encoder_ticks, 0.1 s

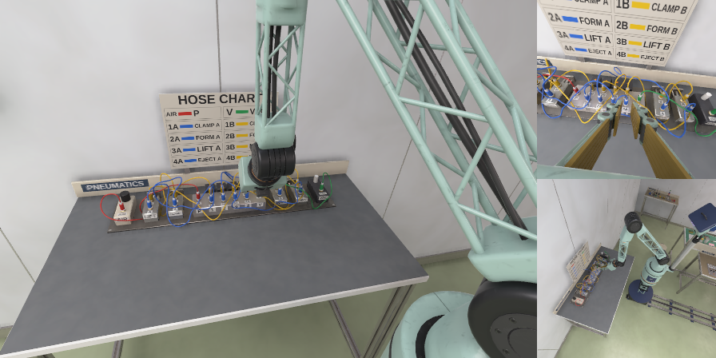R joints 61 41 140 28 -44 3, 268 -669 148, 0 -69 -73, -100 3 -3, 22. Torso joints 238. Base. Camera 434 107 721, -23 -80 -56, -97 25 5
2747,2517,3639,2367,1545,2081,22,238,0,0,2048

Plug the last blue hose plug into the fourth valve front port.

2748,2441,3629,2427,1673,2005,50,238,0,0,2048
